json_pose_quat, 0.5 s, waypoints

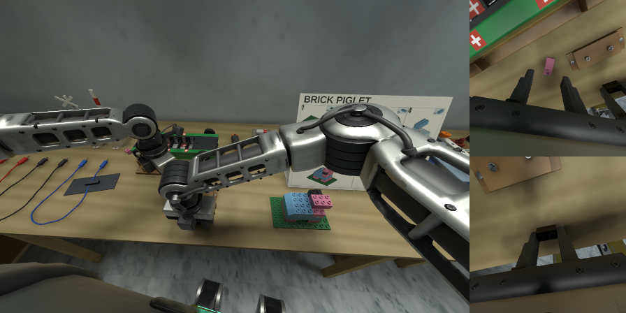R 260 153 18, 0 0 -100, 12 -99 0, 31. L 357 278 64, 0 0 -100, -52 -85 0, 46. Base. Head 12 46. Camera 118 17 467, 67 15 -72, 21 -98 0
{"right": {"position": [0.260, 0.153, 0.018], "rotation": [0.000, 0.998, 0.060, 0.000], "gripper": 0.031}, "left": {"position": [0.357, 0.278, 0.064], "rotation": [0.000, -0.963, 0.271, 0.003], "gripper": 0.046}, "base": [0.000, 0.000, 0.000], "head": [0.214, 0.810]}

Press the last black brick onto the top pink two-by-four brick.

{"right": {"position": [0.263, 0.140, 0.060], "rotation": [0.001, 0.999, 0.054, 0.001], "gripper": 0.021}, "left": {"position": [0.357, 0.277, 0.065], "rotation": [0.001, -0.963, 0.268, 0.003]}}
